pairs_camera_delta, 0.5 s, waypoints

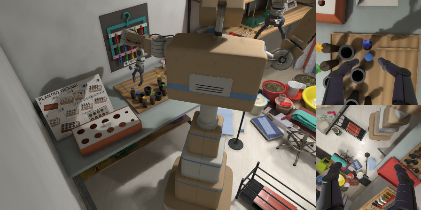R 602 -347 1252, 5 75 66, -95 -17 27, 126, tips 0 -74 146, 0 74 147. L -155 -166 1710, -19 85 49, -62 -49 61, 46, tips 0 32 146, 0 -31 147. Base. Camera 1127, -5 -75 -66

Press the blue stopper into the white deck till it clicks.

R: position x=+0 y=+0 z=+0 rotation rx=+0.1 ry=+0.0 rz=+0.0 | L: position x=-1 y=+5 z=+5 rotation rx=-0.1 ry=-0.9 rz=-0.9 grip=+1 thumb thumb_x=+0 thumb_y=+0 thumb_z=+0 index index_x=+0 index_y=+0 index_z=+0
